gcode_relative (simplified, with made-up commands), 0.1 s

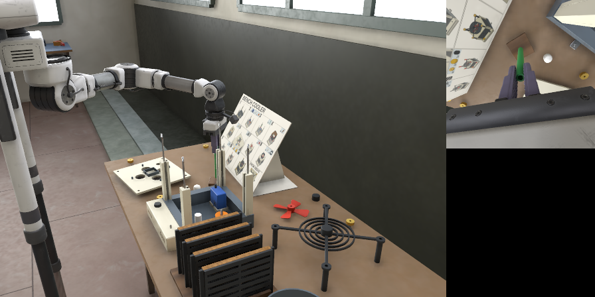R 757 -22 145, 0 0 -100, -73 -68 0, 12. Base. Camera 231 -1260 725, 38 84 -40, 91 -42 -2

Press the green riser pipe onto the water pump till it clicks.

G91 G1 X-2.0 Y-0.5 Z7.7 A0.0 B0.0 C0.5 S0.3
